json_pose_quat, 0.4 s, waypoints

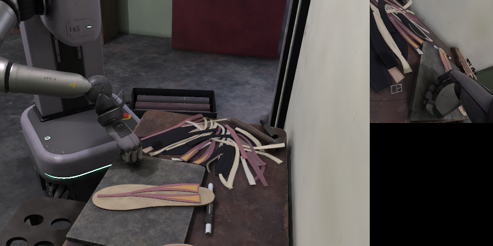R 527 -38 9, 0 0 -100, 97 24 0, 0, tips 15 30 90, 16 45 91, 5 37 57, -8 35 50. Camera 1221 -341 607, -70 47 -54, 54 84 3
{"arm": {"position": [0.527, -0.038, 0.009], "rotation": [0.001, -0.616, -0.788, 0.000], "gripper": 0.000, "thumb": [0.015, 0.030, 0.090], "index": [0.016, 0.045, 0.091], "middle": [0.005, 0.037, 0.057], "ring": [-0.008, 0.035, 0.050]}}

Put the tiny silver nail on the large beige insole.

{"arm": {"position": [0.527, -0.038, 0.018], "rotation": [0.002, -0.615, -0.788, -0.002], "thumb": [0.015, 0.032, 0.089], "index": [0.017, 0.043, 0.090], "middle": [0.005, 0.037, 0.058]}}
